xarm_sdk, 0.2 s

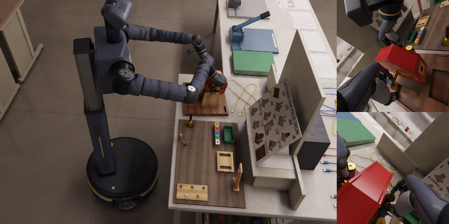R 647 -15 178, 0 -1 -100, 99 -11 0, 16, tips 16 25 125, 15 67 125, 7 45 63, -10 42 56, -22 42 51. L 609 143 178, -1 0 -100, -65 76 1, 17, tips 15 -24 125, 15 -67 126, 7 -45 63, -10 -42 56, -22 -42 51. Base. Camera 45 -1425 1535, 14 67 -73, 98 -18 2
right.set_servo_cartesian([646.8, -15.1, 177.6, -179.9, 0.6, 83.9])
right.set_gripper_position(143)
right.move_thumb(15.6, 24.8, 124.6)
right.move_index(15.0, 67.3, 125.4)
right.move_middle(6.9, 44.6, 63.1)
right.move_ring(-10.1, 42.4, 55.9)
right.move_little(-22.1, 41.9, 50.6)
left.set_servo_cartesian([608.5, 142.9, 177.9, 179.5, -0.4, -139.1])
left.set_gripper_position(150)
left.move_thumb(15.5, -24.3, 124.6)
left.move_index(15.4, -67.3, 125.6)
left.move_middle(6.6, -45.2, 62.8)
left.move_ring(-9.7, -42.0, 56.1)
left.move_little(-21.7, -41.5, 51.2)
base.move(0.0, 0.0, 0.0)

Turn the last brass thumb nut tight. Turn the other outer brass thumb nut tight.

right.set_servo_cartesian([647.7, -14.9, 177.7, -179.7, 0.1, 108.2])
right.set_gripper_position(147)
right.move_thumb(15.7, 25.0, 124.5)
right.move_index(15.0, 67.9, 125.4)
right.move_middle(6.9, 44.1, 65.5)
right.move_ring(-10.1, 42.5, 57.3)
right.move_little(-21.4, 40.9, 52.6)
left.set_servo_cartesian([609.5, 143.3, 176.9, 179.5, -0.1, -115.1])
left.set_gripper_position(156)
left.move_thumb(15.6, -23.5, 124.6)
left.move_index(15.4, -68.3, 125.6)
left.move_middle(6.6, -44.2, 67.3)
left.move_ring(-9.7, -41.0, 59.1)
left.move_little(-21.2, -39.5, 53.2)
